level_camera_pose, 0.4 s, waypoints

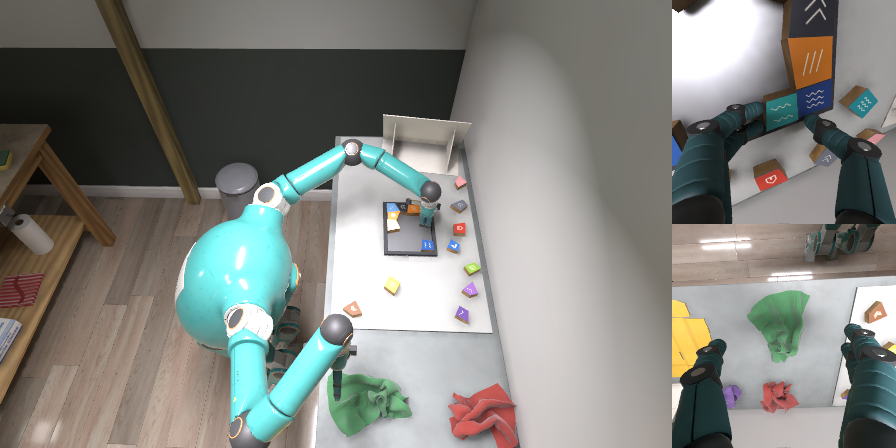R -20 1152 395, 0 100 0, 4 0 100, 126, tips 0 -75 146, 12 74 147, -12 74 147. L 322 1358 1050, 13 94 31, 28 -33 90, 45, tips 0 32 145, 12 -30 147, -12 -31 147. Base. Camera 1412, -2 80 60, 100 2 0
R495788349500600500504500600126t500500500i500500500m500500500 L581839512513594531528467590045t500500500i500500500m500500500 B500500500

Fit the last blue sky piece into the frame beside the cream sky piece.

L574833513510596525526473593046t500502500i500498500m500499500
